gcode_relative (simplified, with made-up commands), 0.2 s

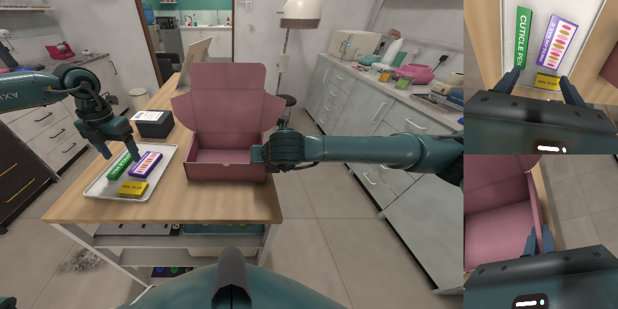R 496 -106 897, 66 -1 -75, -2 -100 -1, 9. L 474 321 932, 1 0 -100, -12 -99 0, 80. Base. Head 0 41. Camera 113 0 1252, 75 0 -66, 0 -100 0

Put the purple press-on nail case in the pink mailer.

T1 G91 G1 X0.0 Y0.0 Z0.0 A0.0 B0.0 C0.0 S0.0
T2 G91 G1 X30.8 Y-19.3 Z-8.0 A0.1 B0.0 C-1.7 S79.9
